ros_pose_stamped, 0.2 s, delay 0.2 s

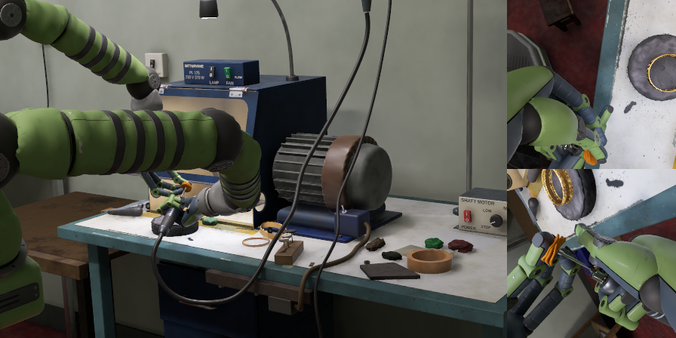R 700 77 130, -37 89 26, 33 38 -86, 0, tips 73 112 91, 22 34 57, 5 35 55. L 788 47 144, 41 -55 -73, 50 -53 68, 2, tips 16 -34 146, 23 -47 143, 6 -54 144. Camera -623 -1242 565, 78 60 -20, 60 -80 -4
right_pose: {position: {x: 0.7001, y: 0.0774, z: 0.1304}, orientation: {x: -0.554, y: -0.253, z: -0.030, w: 0.793}}
right_gripper: {position: 0.0000}
right_thumb: {thumb_x: 0.0733, thumb_y: 0.1121, thumb_z: 0.0910}
right_index: {index_x: 0.0221, index_y: 0.0338, index_z: 0.0571}
right_middle: {middle_x: 0.0052, middle_y: 0.0353, middle_z: 0.0546}
left_pose: {position: {x: 0.7880, y: 0.0473, z: 0.1443}, orientation: {x: 0.870, y: 0.330, z: 0.100, w: 0.353}}
left_gripper: {position: 0.0021}
left_thumb: {thumb_x: 0.0155, thumb_y: -0.0336, thumb_z: 0.1463}
left_index: {index_x: 0.0228, index_y: -0.0471, index_z: 0.1432}
left_middle: {middle_x: 0.0062, middle_y: -0.0541, middle_z: 0.1437}

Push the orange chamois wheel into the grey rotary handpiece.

right_pose: {position: {x: 0.7003, y: 0.0775, z: 0.1304}, orientation: {x: -0.555, y: -0.253, z: -0.029, w: 0.792}}
right_thumb: {thumb_x: 0.0734, thumb_y: 0.1120, thumb_z: 0.0912}
right_index: {index_x: 0.0224, index_y: 0.0416, index_z: 0.0562}
right_middle: {middle_x: 0.0052, middle_y: 0.0371, middle_z: 0.0534}
left_pose: {position: {x: 0.7942, y: 0.0503, z: 0.1500}, orientation: {x: 0.870, y: 0.330, z: 0.100, w: 0.352}}
left_gripper: {position: 0.0000}
left_thumb: {thumb_x: 0.0155, thumb_y: -0.0369, thumb_z: 0.1453}
left_index: {index_x: 0.0223, index_y: -0.0453, index_z: 0.1424}
left_middle: {middle_x: 0.0062, middle_y: -0.0535, middle_z: 0.1434}
